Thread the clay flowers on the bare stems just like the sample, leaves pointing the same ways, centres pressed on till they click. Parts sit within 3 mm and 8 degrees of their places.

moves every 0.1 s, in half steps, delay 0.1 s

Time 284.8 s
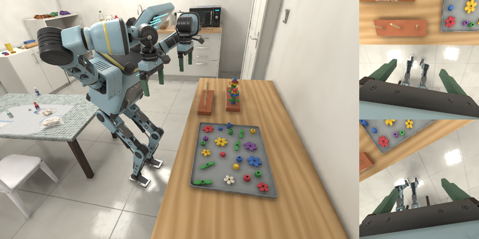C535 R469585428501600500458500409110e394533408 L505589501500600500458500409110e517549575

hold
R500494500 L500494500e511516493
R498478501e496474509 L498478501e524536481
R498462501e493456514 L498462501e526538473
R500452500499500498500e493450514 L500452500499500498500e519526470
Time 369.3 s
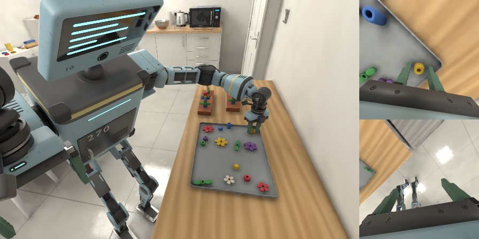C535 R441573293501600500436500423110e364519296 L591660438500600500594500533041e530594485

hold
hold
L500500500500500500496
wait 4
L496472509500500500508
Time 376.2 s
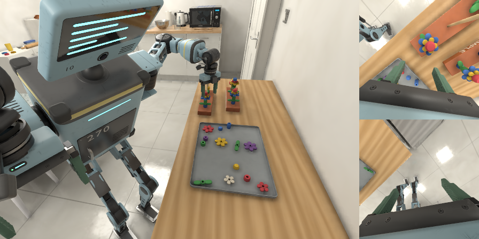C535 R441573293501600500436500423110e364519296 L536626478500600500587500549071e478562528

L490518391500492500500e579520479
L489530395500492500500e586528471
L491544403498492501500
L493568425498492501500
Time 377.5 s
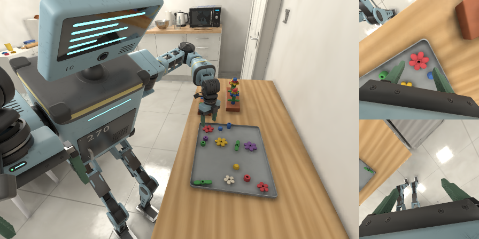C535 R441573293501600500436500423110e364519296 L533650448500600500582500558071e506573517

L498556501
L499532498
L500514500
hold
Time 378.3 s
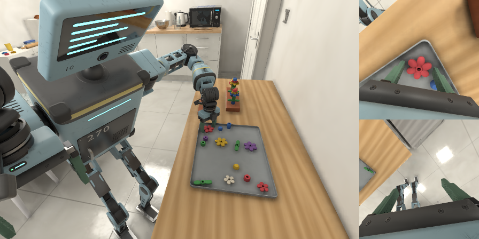C535 R441573293501600500436500423110e364519296 L532660448500600500584500554061e508575515

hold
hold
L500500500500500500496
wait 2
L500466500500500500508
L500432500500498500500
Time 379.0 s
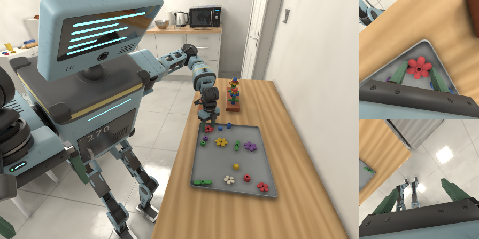C535 R441573293501600500436500423110e364519296 L532658448500600500584500554057e507575515

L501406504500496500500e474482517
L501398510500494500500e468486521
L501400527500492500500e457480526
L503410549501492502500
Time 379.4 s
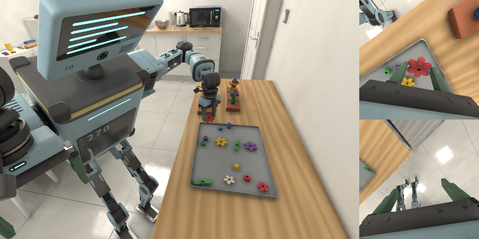C535 R441573293501600500436500423110e364518296 L533637451501600500581500558058e500570520

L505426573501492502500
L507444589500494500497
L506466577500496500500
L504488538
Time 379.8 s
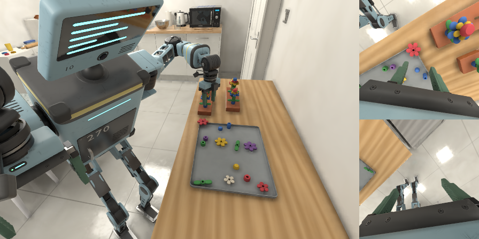C535 R441573293501600500436500423110e364518296 L534624468500600500579500562052e485564526

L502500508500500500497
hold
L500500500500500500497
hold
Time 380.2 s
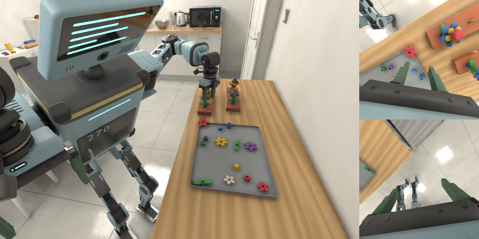C535 R441573293501600500436500423110e364518296 L534624468500600500579500562046e484563527

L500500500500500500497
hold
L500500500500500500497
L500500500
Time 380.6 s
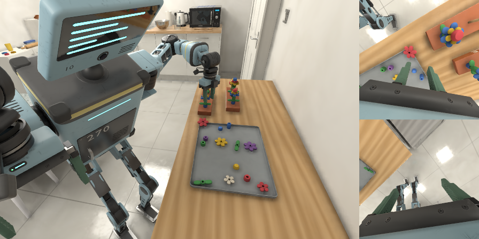C535 R441573293501600500436500423110e364518296 L534624468500600500579500562040e484563527

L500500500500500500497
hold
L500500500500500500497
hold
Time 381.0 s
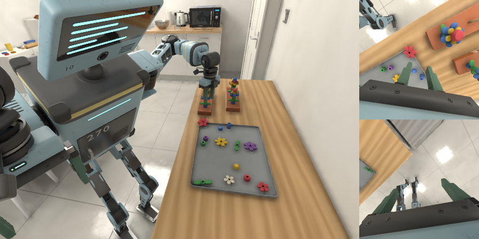C535 R441573293501600500436500423110e364518296 L534624468500600500579500562034e484563527

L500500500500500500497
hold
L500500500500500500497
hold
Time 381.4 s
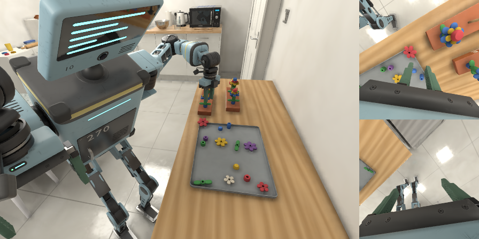C535 R441573293501600500436500423110e364518296 L534624468500600500579500562028e484563527

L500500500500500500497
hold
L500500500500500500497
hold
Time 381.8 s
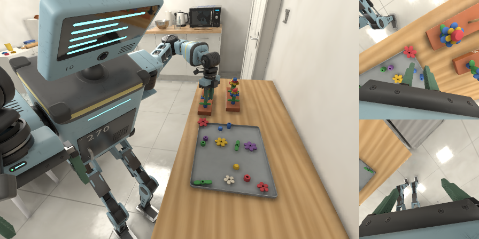C535 R441573293501600500436500423110e364518296 L534624468500600500579500562022e484563527

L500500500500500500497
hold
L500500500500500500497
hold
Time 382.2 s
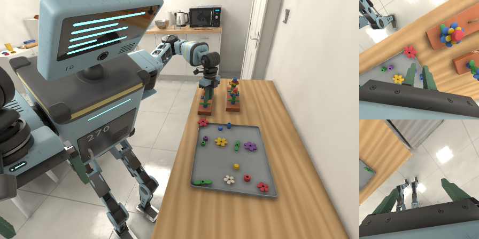C535 R441573293501600500436500423110e364518296 L534624468500600500579500562016e484563527

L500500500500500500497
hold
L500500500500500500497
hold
